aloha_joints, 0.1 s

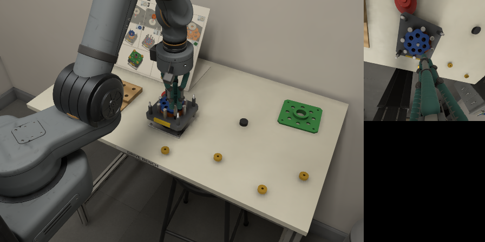R joints 22 -21 31 122 -8 32 -71, 522 -61 115, 0 0 -100, 89 -46 0, 11. Torso joints 844. Base. Camera -147 -461 781, 63 36 -69, 49 -87 0
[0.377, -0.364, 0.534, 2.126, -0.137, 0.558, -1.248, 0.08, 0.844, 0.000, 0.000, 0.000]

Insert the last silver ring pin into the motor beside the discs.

[0.378, -0.365, 0.564, 2.135, -0.123, 0.509, -1.236, 0.06, 0.844, 0.000, 0.000, 0.000]
